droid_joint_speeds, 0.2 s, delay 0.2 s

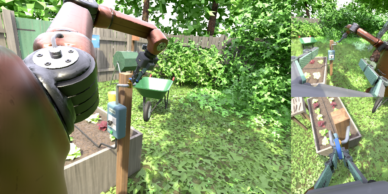R joints 116 48 111 76 -82 -83 86, 478 -765 1047, 59 -8 -81, -12 -99 1, 16. L joints 75 51 -20 82 138 -78 126, 628 63 1278, -17 -97 -17, -96 20 -18, 138. Torso joints 328. Camera -201 -142 1258, 65 -69 -32, -70 -71 8

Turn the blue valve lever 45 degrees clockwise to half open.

[-0.02, -0.42, -0.06, 0.34, 0.06, 0.36, 0.67, 1.00, 0.00, 0.00, 0.00, -0.01, 0.00, -0.01, 0.00, 0.00, 0.000]
